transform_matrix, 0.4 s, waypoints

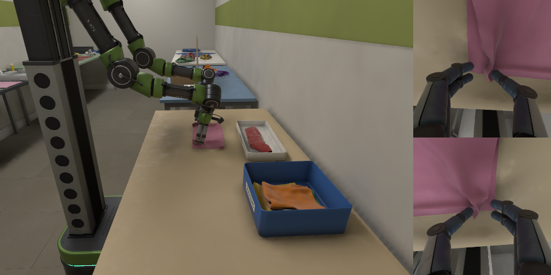R 515 -135 37, -25 0 -97, -2 -100 0, 30, tips 0 -24 146, 12 23 146, -12 23 147. L 518 120 36, -25 0 -97, 1 -100 0, 31, tips 0 25 146, 12 -23 146, -12 -23 147. Base. Camera 497 -1219 524, 4 91 -40, 100 -5 0
right matrix: 0.969 -0.016 -0.247 0.515 -0.016 -1.000 0.001 -0.135 -0.247 0.003 -0.969 0.037; gripper: 0.030; thumb: 0.000 -0.024 0.146; index: 0.012 0.023 0.146; middle: -0.012 0.023 0.147
left matrix: 0.969 0.006 -0.247 0.518 0.005 -1.000 -0.004 0.120 -0.247 0.002 -0.969 0.036; gripper: 0.031; thumb: 0.000 0.025 0.146; index: 0.012 -0.023 0.146; middle: -0.012 -0.023 0.147
base: 0.000 0.000 0.000

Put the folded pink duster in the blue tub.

right matrix: 0.991 -0.008 -0.136 0.524 -0.008 -1.000 0.000 -0.120 -0.136 0.001 -0.991 0.074
left matrix: 0.992 0.006 -0.128 0.516 0.005 -1.000 -0.007 0.138 -0.128 0.006 -0.992 0.081; thumb: 0.000 0.024 0.146
